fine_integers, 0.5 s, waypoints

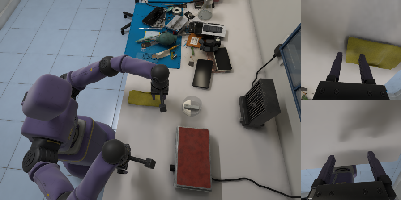R 434 -129 53, 0 0 -100, 0 -100 0, 68. L 527 150 28, -4 0 -100, -100 -8 4, 34. Camera 571 -198 700, -11 44 -89, 99 11 -6
43366,-12950,5328,31383,7,-10,6800,52734,15010,2835,22902,-21103,-504,3412

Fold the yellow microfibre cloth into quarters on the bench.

43363,-12941,5332,31377,7,-13,6800,52418,14925,1298,22534,-21477,-419,3412
